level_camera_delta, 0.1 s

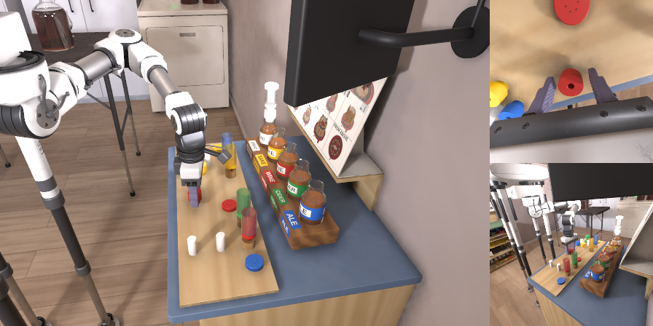R -126 570 699, 0 100 1, 4 1 -100, 54. Base. Camera 606, 0 56 83, 100 -1 0

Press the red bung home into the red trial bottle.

R500500500500500500476 B500500500
